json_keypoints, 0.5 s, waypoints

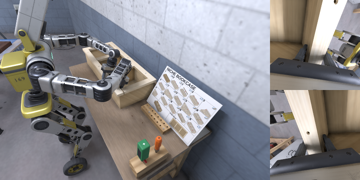R 412 -203 129, -39 -3 -92, 92 8 -39, 52. L 400 -52 128, -39 -3 -92, -92 -8 39, 51. Base. Camera 184 -928 810, 34 66 -66, 89 -45 1
{"right": {"points": [459.4, -199.3, 239.6, 379.5, -205.8, 143.4, 445.4, -200.2, 115.2]}, "left": {"points": [447.0, -48.1, 238.7, 367.5, -54.5, 142.2, 432.8, -48.9, 114.3]}, "base": [0.0, 0.0, 0.000]}

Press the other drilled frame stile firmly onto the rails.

{"right": {"points": [466.4, -198.2, 237.3, 396.8, -205.9, 138.4, 426.3, -199.4, 123.0]}, "left": {"points": [456.3, -46.0, 235.6, 384.3, -50.4, 138.3, 413.1, -52.1, 122.6]}, "base": [0.0, 0.1, 0.000]}
